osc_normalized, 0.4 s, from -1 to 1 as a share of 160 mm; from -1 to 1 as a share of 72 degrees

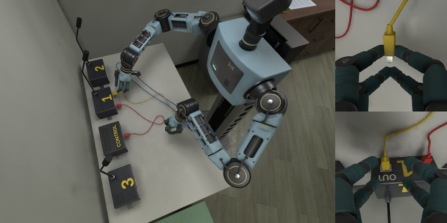R 570 -258 88, 43 7 -90, 0 100 7, 35, tips 19 -25 131, 19 26 131, -19 26 131, -19 -25 131. L 385 88 81, 27 -3 -96, -88 38 -26, 6, tips 19 9 129, 19 -13 131, -19 -5 130, -19 3 130. Base. Camera 548 380 903, -20 -43 -88, -93 36 3

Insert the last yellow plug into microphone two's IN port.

[-0.578, 0.313, 0.094, 0.296, 0.016, 0.004, 0.38, 0.000, 0.000, 0.000, 0.000, 0.000, 0.000, 0.000, 0.000, 0.000, 0.000, 0.000, 0.000, 0.248, -0.515, 0.051, -0.118, -0.139, -0.305, 1.00, 0.000, 0.000, 0.000, 0.000, 0.000, 0.000, 0.000, 0.000, 0.000, 0.000, 0.000, 0.000, 0.000, 0.000, 0.000]
